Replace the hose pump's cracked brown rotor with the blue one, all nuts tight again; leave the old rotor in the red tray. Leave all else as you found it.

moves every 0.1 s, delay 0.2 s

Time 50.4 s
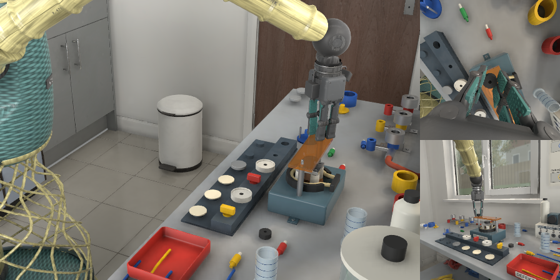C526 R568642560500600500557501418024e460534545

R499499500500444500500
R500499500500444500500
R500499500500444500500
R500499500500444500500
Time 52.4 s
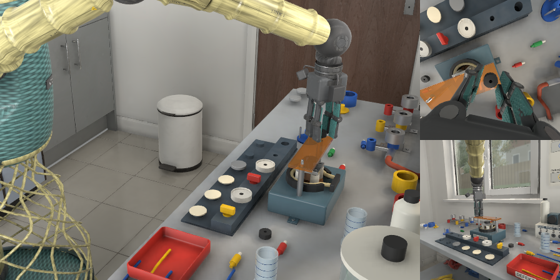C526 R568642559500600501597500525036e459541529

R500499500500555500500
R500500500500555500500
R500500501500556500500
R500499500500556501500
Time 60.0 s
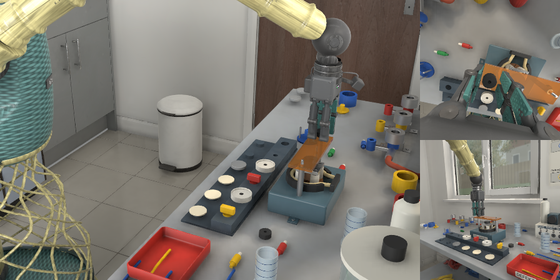C526 R568642559500600500436500423037e460531563

R500500500500555500500
R500500501500556500500
R499500501500555500500
R499500500500555500500
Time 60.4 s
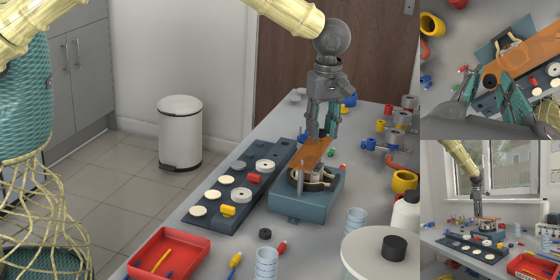C526 R568642559500600500400500497037e461532576

R499500500500556500500
R500500500500556500500
R500500500500555500500
R500500500500553500500
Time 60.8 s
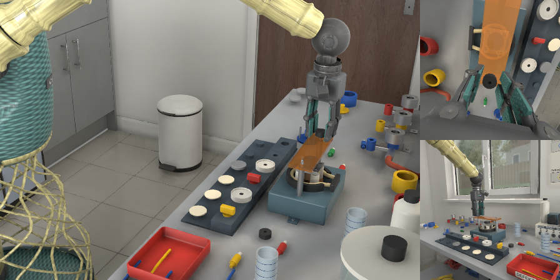C526 R568642559500600500431500572037e461536588

R500500500500544500500
R500500501500530500481
R500500501500505500500
R499500500500482500500
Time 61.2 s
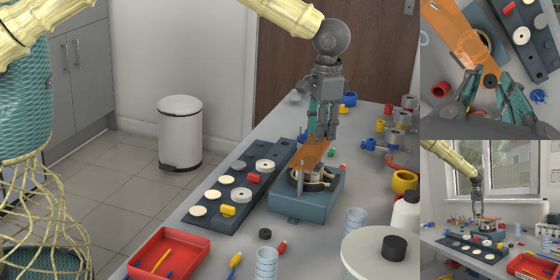C526 R568642559500600500488500599035e462540596

R499499500500462500500
R500499500500449500500
R500499500500444500493
R500499500500444500500
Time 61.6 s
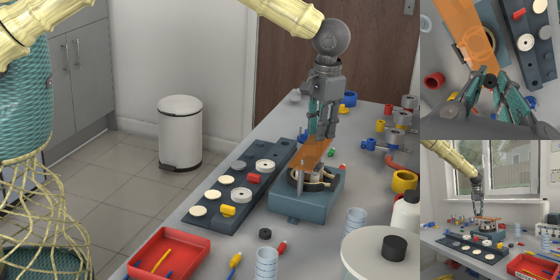C526 R568642559500600500443500582024e462537590

R500499500500445500500
R500499500500444500500
R500499500500444500500
R500499500500445500500
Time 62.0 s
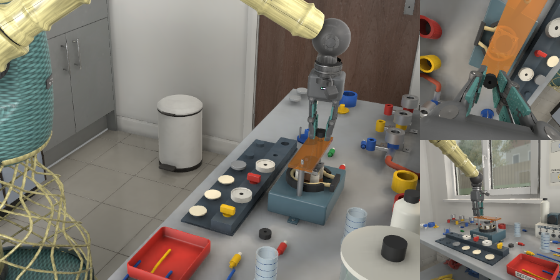C526 R568642559500600500401500512024e461533578

R500499500500444500500
R500499500500444500500
R500499500500445500500
R500499500500444500500
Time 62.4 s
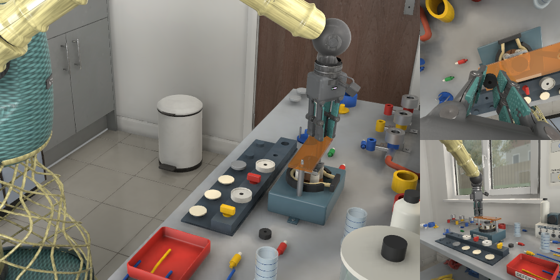C526 R568642559499600500424500435024e460531566

R500499500500444500500
R500499500500444500500
R500499500500444500500
R500499500500444499500e499506468
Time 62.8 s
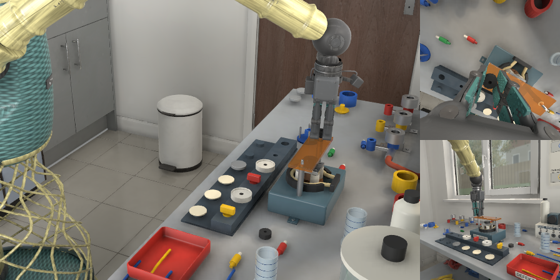C526 R568642560499600500498500400024e460532554

R500499500500445499500
R500499500500445500500
R500499500500445500500
R500499500500444499500
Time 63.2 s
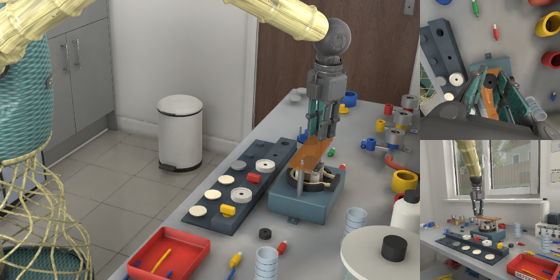C526 R568642560499600500565500424024e460535544

R500499500500444500500
R500500500500444500500
R500500500501445500500e500515475
R500500500501444500500
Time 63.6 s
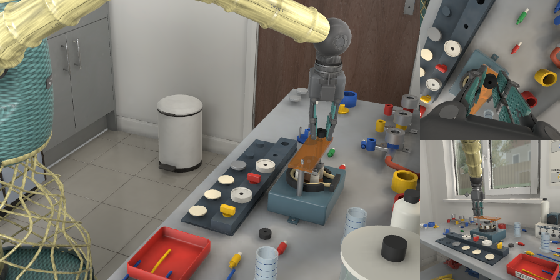C526 R568642560500600500600500508024e460540532

R499500500500444500500
R500500500500446500500
R500500500501456500500
R500500500501467500500
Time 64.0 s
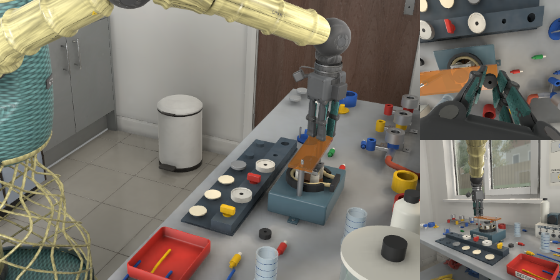C526 R568641560500600500569501573024e460545525

R500500500500482500500
hold
hold
R500500500500513500512e499499500
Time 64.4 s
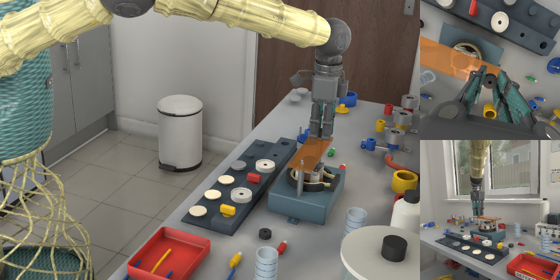C526 R568641560500600500534500594024e460548521

R500500500500526500500
R499499500500540500500
R499499501500551500500
R499499502500556500500
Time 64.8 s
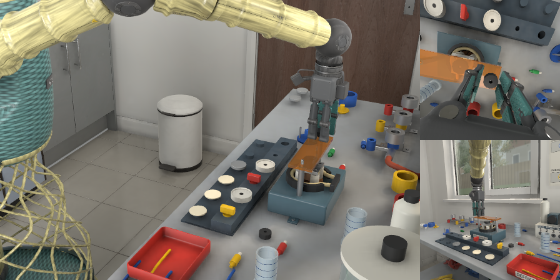C526 R568642559500600500564500577036e460546523

R500500501500556500500
R500500500500555500500e499488519
R499500500500555500500
R499499500500556500500
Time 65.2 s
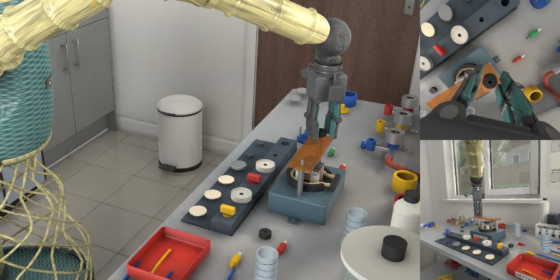C526 R568642559500600500599500514036e460541529

R500498501500556500500
R500499501500556500500
R500500500500556501500
R500500500500556501500e501493525
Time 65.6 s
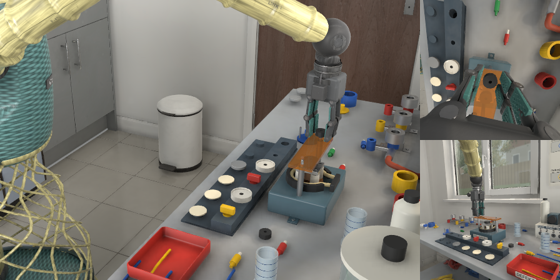C526 R568642560500600500570500428036e459535542

R500500501500555500500
R500500501500555500500
R499499500500556500500
R500499500500556500500
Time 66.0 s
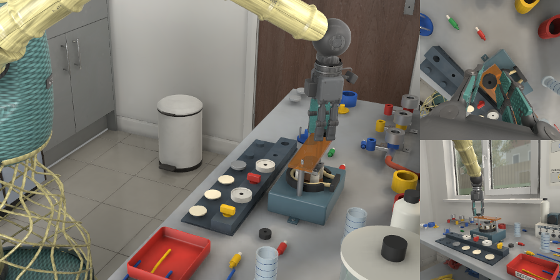C526 R568642559500600501493501400036e460532553

R500499500500555500500
R500500500500555500500
R500500501500555501500
R500500501500555501500
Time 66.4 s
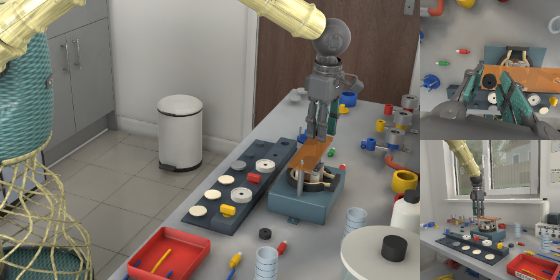C526 R568642559500600501421500438036e460531566

R500500501500555500500
R499500500500556500500
R499499500500556500500
R500500500500556500500
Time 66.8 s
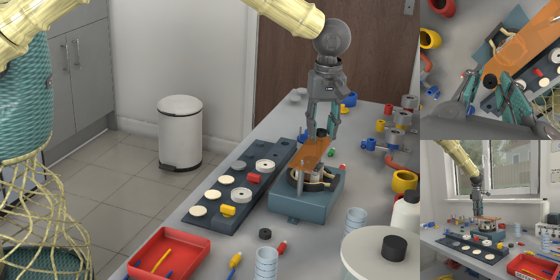C526 R568642559500600501401500517036e461533579

R500501500500555501500
R500500500500555501500
R500500501500553500500
R499500501500544500500
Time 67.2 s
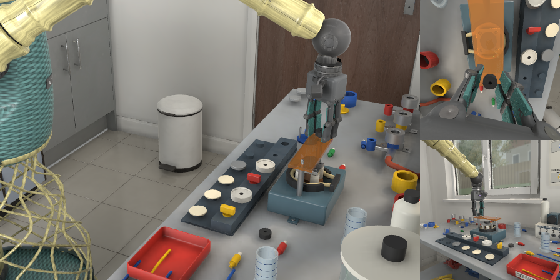C526 R568642559499600501438499579036e462536588

R499500500500531500481
R500499499499506500500
R500500500499481500500
R500499500500461500500
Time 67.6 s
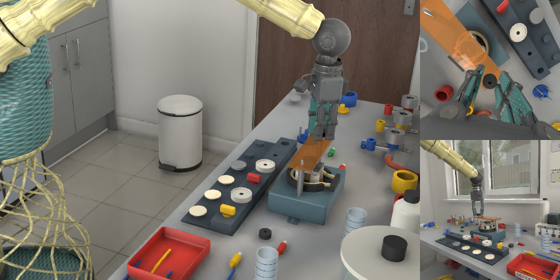C526 R568642559500600501489499599026e462540596

R500499500500449500500
R500499500500445500500
R500499500500445500500
R500499500500444500500
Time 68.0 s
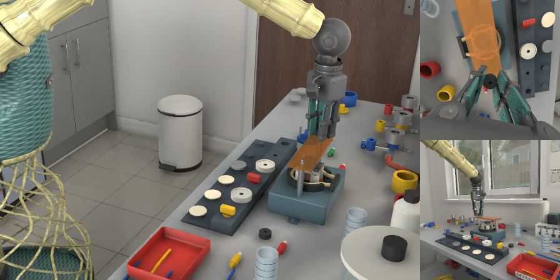C526 R568642559499600500427500568024e462536588

R500499500500444500500
R500498500501445500500
R500498500501445500500
R500498500500444500500
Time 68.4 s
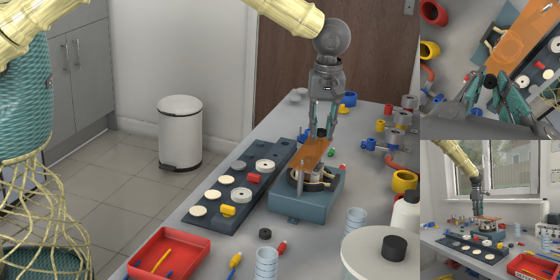C526 R568642559499600500400499491024e461533576

R500498500500444500500e497497466
R500498500500444500500
R499498500501445500500
R500498500500445500500
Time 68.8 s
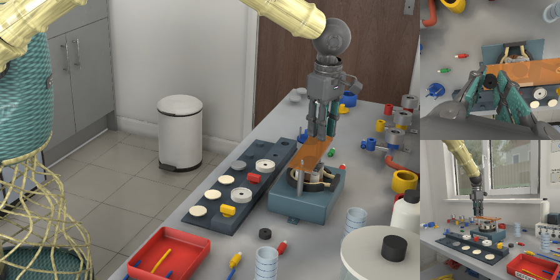C526 R568642559500600500432500427024e460531566

R500498500500444500500
R500498500500444500500
R499498500500444500500
R500498500500445500500
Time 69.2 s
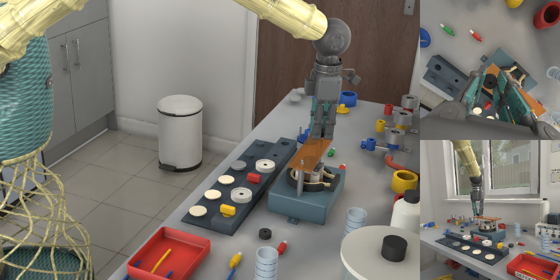C526 R568642560500600500508500400024e460532553

R500498500500444500500
R500497500500444500500
R500497500500445500500
R500497500500445500500e500513473
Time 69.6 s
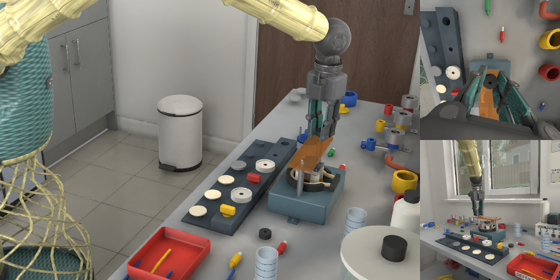C526 R568642560500600500586500449024e459537539

R500497500500444500500
R500497500500444500500
R500497500500444500500
R500497500500445500500
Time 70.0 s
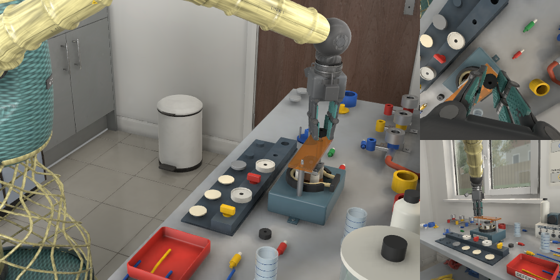C526 R568641560500600500598501519024e460541531

R499501500500447500500
R499502501501455500500
R499502501500467500500
R499501501500482500500
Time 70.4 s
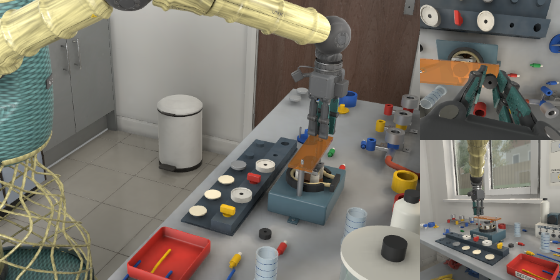C526 R568640560500600500555500584024e460546523

hold
hold
hold
hold
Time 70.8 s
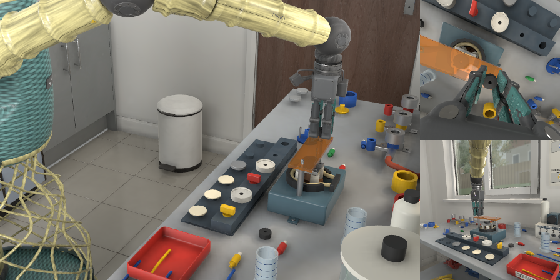C526 R568641560500600500534500594024e460548520

hold
R500499501
Re501503498
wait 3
R500496501
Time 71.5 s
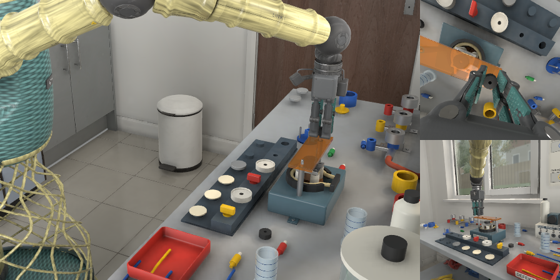C526 R568641560500600500535500594024e460549520

R500492502
R500491509500505500500
R500493520500511500500
R501501534499513500500
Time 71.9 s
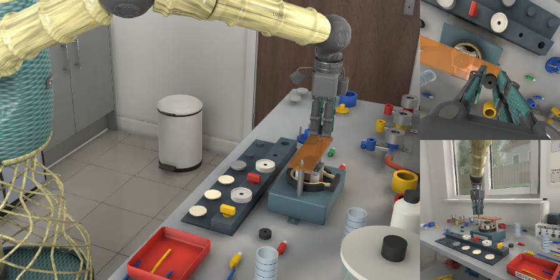C526 R568639560500600500535500594024e460547521

R502510544499513500500
R503520546500513500500
R502527542500513500500
R501536534501513500500
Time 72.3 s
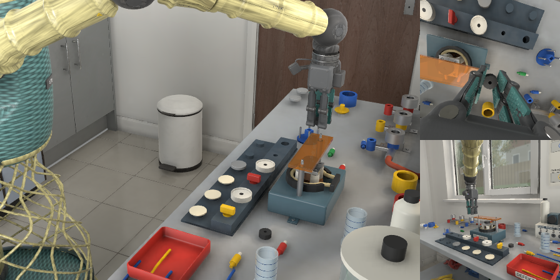C526 R569641576500600500553500585024e464547533

R501543526501513500500e514519518
R502547518500513500500e513522514
R501548511500513499500
R500542506500510499500
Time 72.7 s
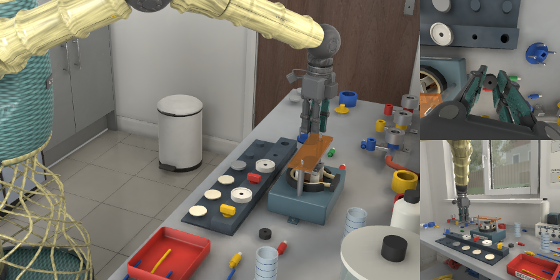C526 R569657589499600500568501573024e470554543

R499532502500507500500
R499522500500504500500
R500514500
R499508501
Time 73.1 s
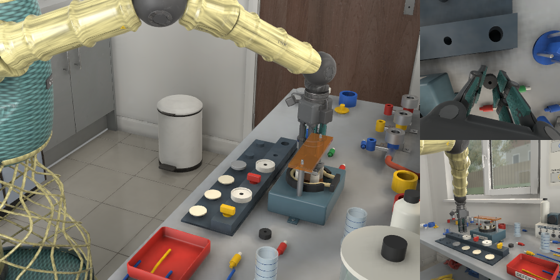C526 R570673591499600500577501564024e473560546

R499505501
hold
R500502500
hold
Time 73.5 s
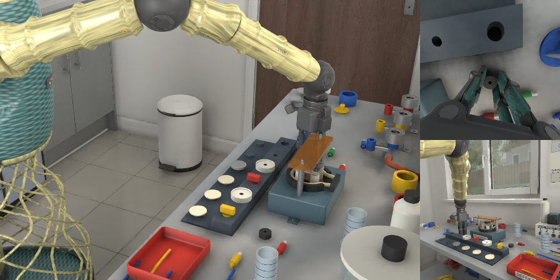C526 R570677592500600500578500562024e474562546

hold
R500500500
hold
hold
hold
R500500500500500500512
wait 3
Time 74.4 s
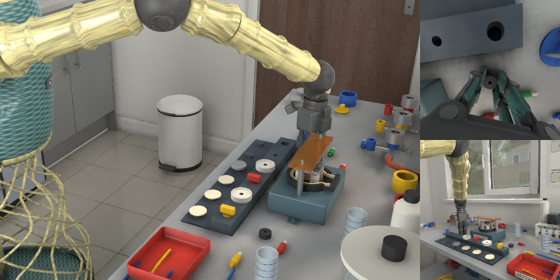C526 R570677591500600500578500562036e474562546

R500497500
R500491500
R499483500500503500500
R499472500500510500500
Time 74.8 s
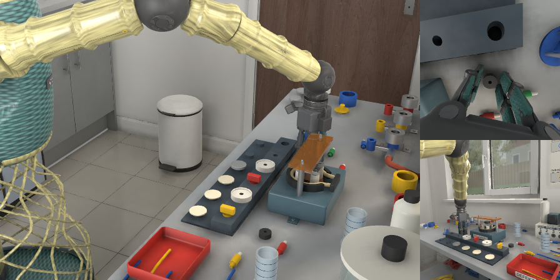C526 R570676591500600500578500562036e474562546

R500463500500515500500
R500455501500517500500
R499451498500518500500
R499450493500518500500
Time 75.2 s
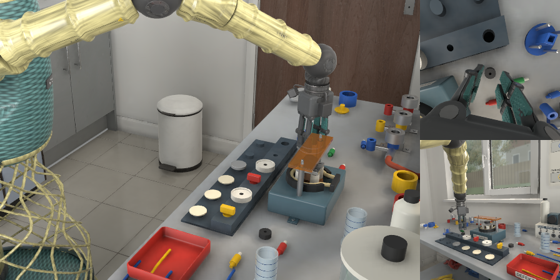C526 R569661591500600500589500546036e470552547

R497455485500517500538
R495463474500517500500
R492472464500518501500e484482479
R491482457500518501500
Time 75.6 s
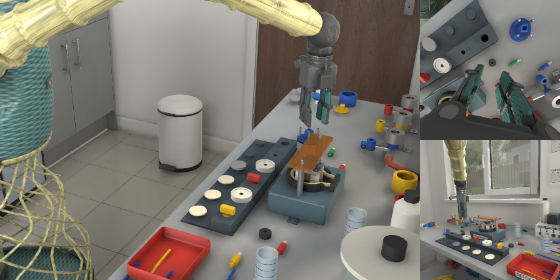C526 R569643587500600500597500525041e465542547

R491489452500518500500
R490492452500517500500
R490491453500517500500
R490492453500518501500
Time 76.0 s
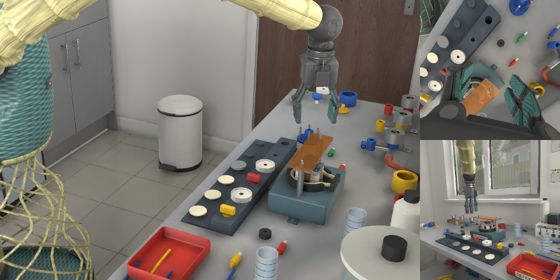C526 R564636565500600500600500495074e456534534

R491495457500518501500
R493503464499517500500
R495507475499516500500
R497509487500513501500
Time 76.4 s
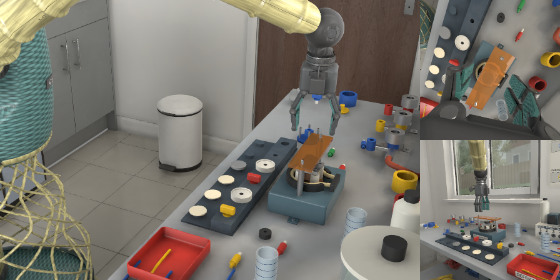C526 R561634546500600501595500468074e451530527

R499508496500508500500
R499505500
R499501500499501500500
hold
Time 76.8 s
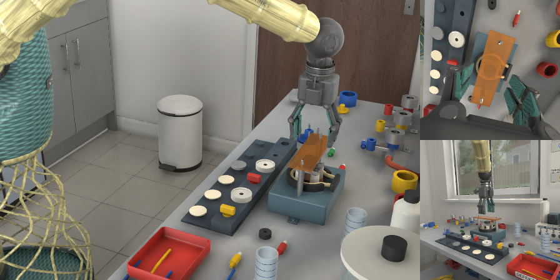C526 R560637543500600501590500456074e451531526

hold
R500500501
hold
hold
hold
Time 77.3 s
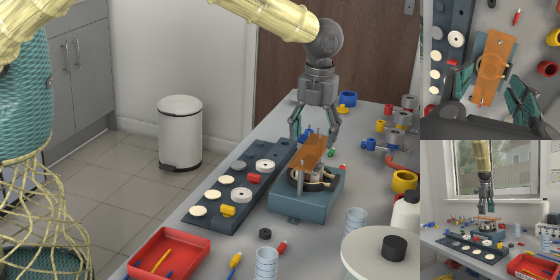C526 R560637543500600500590500455074e451531527

R500504501500500500494
R500509502
R500513503
R500514502500499500500
R500511501
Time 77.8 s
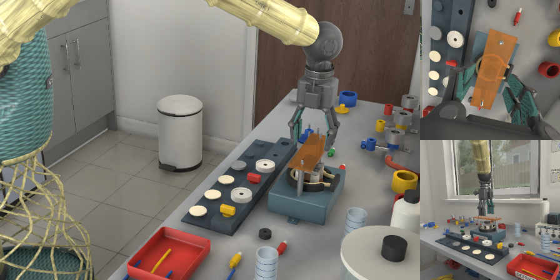C526 R560640543500600500590500455068e452531527

R500507500
R500505500
R500503501
R500501501
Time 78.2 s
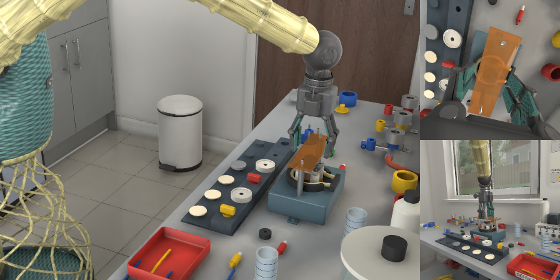C526 R560645543500600500590500456068e453534527

R500500501500500500480
hold
hold
hold
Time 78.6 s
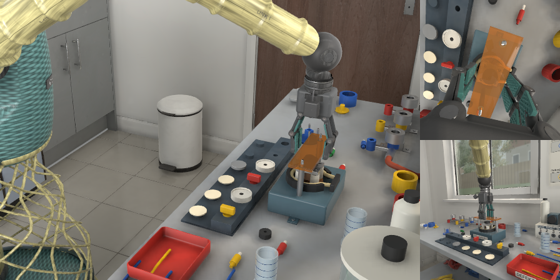C526 R560645544500600500590500456056e454534527

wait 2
R499496500
R499492500
R500486501
R500482502
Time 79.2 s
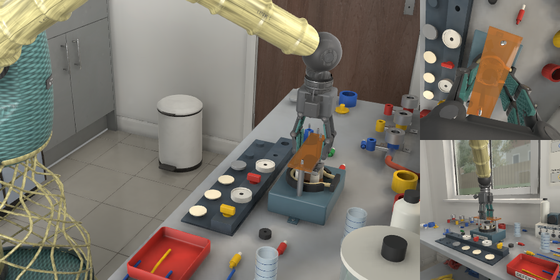C526 R560644543500600500590500456055e453533527

R499478508e494492500
R499476517e495490505
R499484532
R498495546
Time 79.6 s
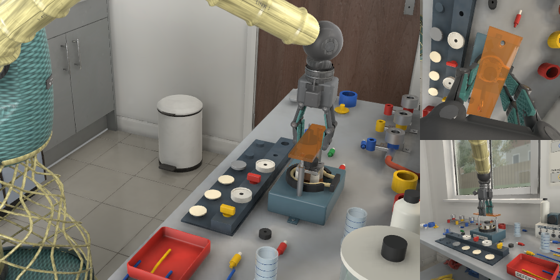C526 R560637546500600500590500456055e451530528

R498504553500500500500
R498505554
R498507554
R498507555
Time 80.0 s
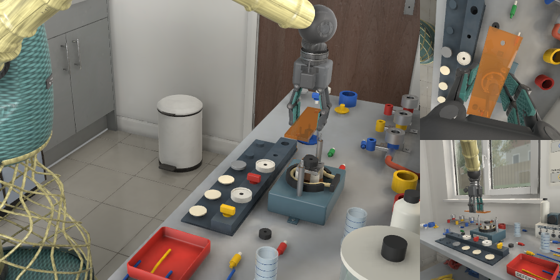C526 R559635565500600500590500456055e453527540

R498507554
R498507553
R498506554
R498506554
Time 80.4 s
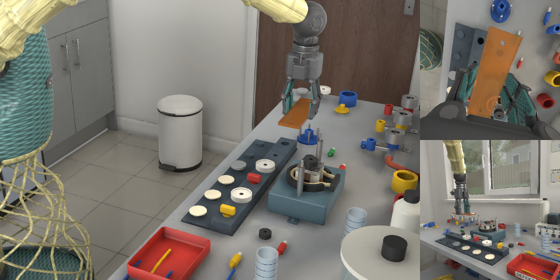C526 R558638589500600500590500456055e457528555

R498507554e507507530
R498507554e507509530
R498507553
R497507554
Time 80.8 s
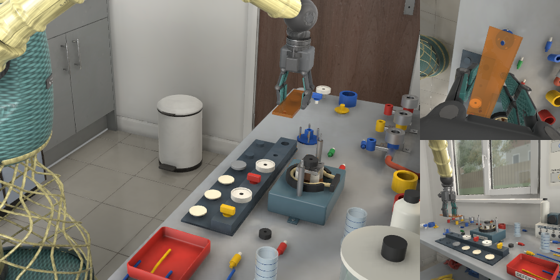C526 R557641612500600500590500456055e460531569

R498508553
R498513550
R498525541
R498538531
